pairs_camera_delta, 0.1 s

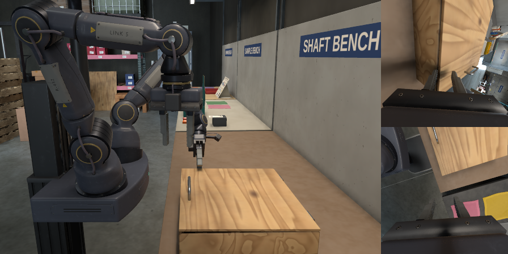R -30 31 696, 1 97 23, 98 4 -19, 46. L 37 159 1215, 1 81 -59, 1 -59 -81, 34. Base. Camera 1374, -1 -97 -23

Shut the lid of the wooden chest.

R: position x=+0 y=+0 z=+0 rotation rx=+0.1 ry=+0.0 rz=+0.0 | L: position x=+0 y=+1 z=+2 rotation rx=-0.1 ry=+0.0 rz=-0.1 grip=-1 | base forward=+0 left=+0 turn_left=+0.0
